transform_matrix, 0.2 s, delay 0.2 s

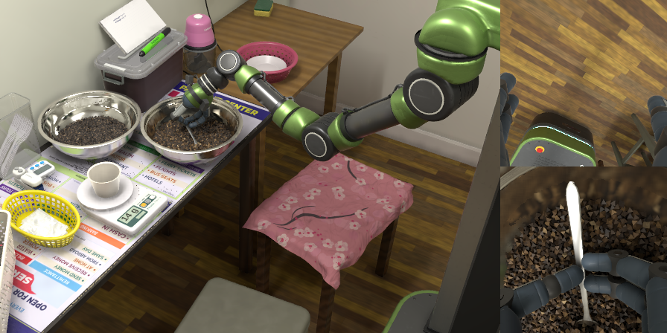R 44 -919 787, 9 -34 -93, -88 42 -24, 0, tips 0 -9 129, 12 7 130, -12 7 131. L 718 221 646, 3 -1 -100, 45 -89 2, 126, tips 0 75 145, 12 -74 147, -12 -74 147. Camera 1275 26 1881, -67 -40 -63, -52 85 1
right matrix: -0.472 -0.877 0.090 0.044 -0.841 0.417 -0.344 -0.919 0.264 -0.238 -0.935 0.787; gripper: 0.000; thumb: 0.000 -0.009 0.129; index: 0.012 0.007 0.130; middle: -0.012 0.007 0.131
left matrix: 0.892 0.451 0.034 0.718 0.452 -0.892 -0.009 0.221 0.026 0.023 -0.999 0.646; gripper: 0.126; thumb: 0.000 0.075 0.145; index: 0.012 -0.074 0.147; middle: -0.012 -0.074 0.147

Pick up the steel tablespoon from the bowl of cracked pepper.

right matrix: -0.486 -0.859 0.163 0.046 -0.868 0.452 -0.207 -0.916 0.104 -0.242 -0.965 0.807; thumb: 0.000 -0.004 0.127; index: 0.012 0.003 0.128; middle: -0.012 0.002 0.129
left matrix: 0.892 0.451 0.035 0.718 0.452 -0.892 -0.010 0.221 0.027 0.025 -0.999 0.646
